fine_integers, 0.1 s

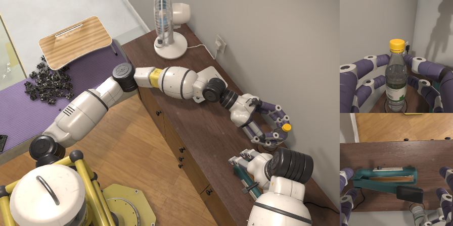R 748 -216 251, 0 0 -100, -2 100 0, 202, tips 29 -117 235, 29 116 235, -29 116 235, -29 -116 235. L 970 -94 243, 47 -86 -18, -88 -48 0, 29, tips 30 28 233, 29 -27 233, -29 -38 234, -29 39 234. Camera 402 -184 1280, 17 36 -92, 88 -48 -2
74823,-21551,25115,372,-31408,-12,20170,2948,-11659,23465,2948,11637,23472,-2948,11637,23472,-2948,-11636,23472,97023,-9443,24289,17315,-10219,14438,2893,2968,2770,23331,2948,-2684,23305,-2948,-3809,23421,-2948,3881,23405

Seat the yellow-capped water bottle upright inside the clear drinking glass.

74817,-21547,25127,373,-31408,-8,20170,2948,-11659,23465,2948,11634,23473,-2948,11634,23473,-2948,-11634,23473,97024,-9429,22572,17385,-10277,14386,1400,2968,1870,23031,2948,-1283,22905,-2948,-1909,22821,-2948,2070,22864
